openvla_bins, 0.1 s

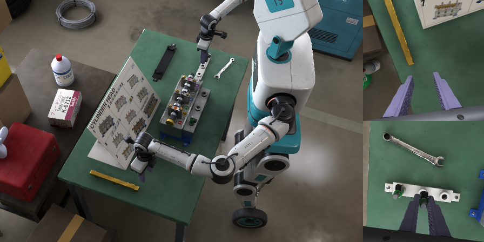R 114 -319 2208, -4 56 83, -34 77 -54, 18. L -147 222 1768, -4 55 83, 50 -71 49, 45. Base. Camera 2517, 4 -56 -83

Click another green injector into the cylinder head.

128 129 111 128 128 128 1 128 128 128 128 128 128 89 128 128 128
